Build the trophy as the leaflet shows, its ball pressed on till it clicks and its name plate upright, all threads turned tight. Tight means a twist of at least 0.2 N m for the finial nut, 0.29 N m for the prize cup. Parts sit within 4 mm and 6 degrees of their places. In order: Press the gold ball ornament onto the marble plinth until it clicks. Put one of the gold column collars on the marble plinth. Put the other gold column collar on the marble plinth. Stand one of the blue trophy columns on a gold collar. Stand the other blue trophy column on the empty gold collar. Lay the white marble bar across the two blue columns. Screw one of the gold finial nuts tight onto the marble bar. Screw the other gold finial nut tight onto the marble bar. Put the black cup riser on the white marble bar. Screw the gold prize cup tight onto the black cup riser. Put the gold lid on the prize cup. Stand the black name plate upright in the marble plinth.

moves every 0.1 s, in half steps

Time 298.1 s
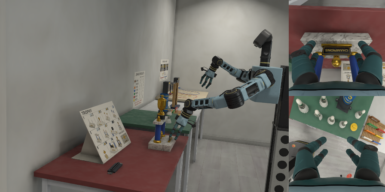C508 R623556852463591520489475596049t519468631i519532631m481533631r481467631e708536871 L559625712461591509478500402102t519559631i519441631m481441631r481559631e631554652

L575422481503500502500
L596422477503500502500
L612430475501500503500
L615438475
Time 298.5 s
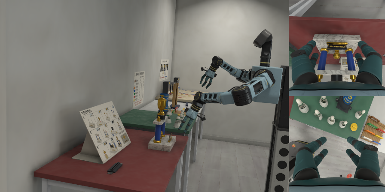C508 R623556852463591520489475596049t519468631i519532631m481533631r481467631e708536871 L574612708458590510478501402101t519559631i519441631m481441631r481559631e638548640

L601454478497500501500
L580468481497500498500
L549482490
hold
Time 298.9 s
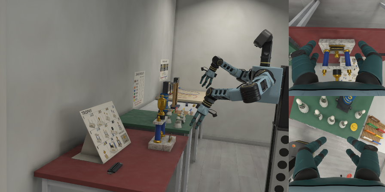C508 R623556852463591520489475596049t519468631i519532631m481533631r481467631e708536871 L588605706458590509478499402101t519559631i519441631m481441631r481559631e645543633

L508496498
hold
hold
hold
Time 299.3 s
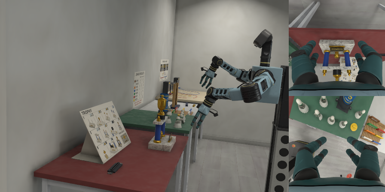C508 R623556852463591520489475596049t519468631i519532631m481533631r481467631e708536871 L589605705459591509478499402101t519559631i519441631m481441631r481559631e645543633

hold
hold
hold
hold
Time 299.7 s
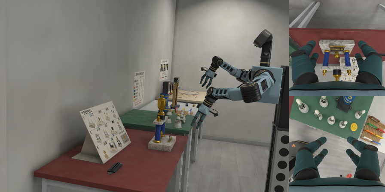C508 R623556852463591520489475596049t519468631i519532631m481533631r481467631e708536871 L589605705459591509478499402101t519559631i519441631m481441631r481559631e645543633

hold
hold
hold
hold
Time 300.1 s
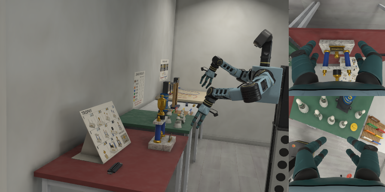C508 R623556852463591520489475596049t519468631i519532631m481533631r481467631e708536871 L589605705459591509478499402101t519559631i519441631m481441631r481559631e645543633

done
